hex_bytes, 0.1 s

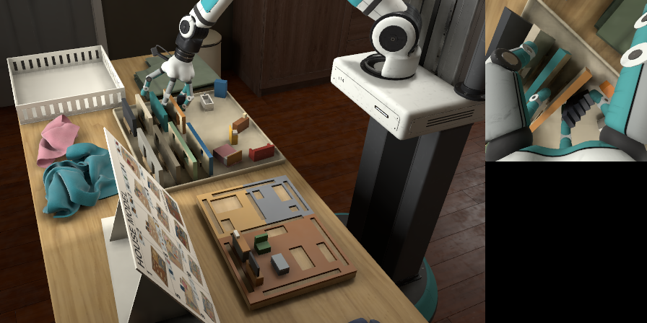R -213 804 1405, -35 93 -6, 92 36 16, 106, tips 0 -78 146, 119 -39 122, 32 42 146, -31 41 147, -35 -12 147. Base. Camera 867, 2 60 80, 100 -3 0

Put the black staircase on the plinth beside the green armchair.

7E87BB7278007E97CE596800800800800800800800800800800800800800800800800800800
